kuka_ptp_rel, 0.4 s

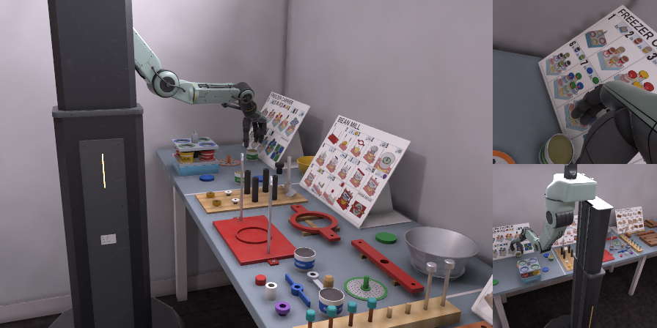R joints 81 31 56 22 -57 -40, 270 -655 89, 0 0 -100, 66 -75 0, 88, tips 19 3 149, 30 110 150, 8 110 150, -13 48 80. Torso joints 786. Base. Camera -1629 60 600, 90 -33 -29, -34 -94 2

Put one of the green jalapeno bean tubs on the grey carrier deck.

PTP_REL {A1 0.01, A2 1.72, A3 -8.73, A4 2.08, A5 6.43, A6 -3.49}
GRIP(73.1)
SET_thumb({thumb_x -0.1, thumb_y 8.7, thumb_z 0.0})
SET_index({index_x 0.1, index_y -7.6, index_z 0.0})
SET_middle({middle_x 0.0, middle_y -10.1, middle_z 0.0})
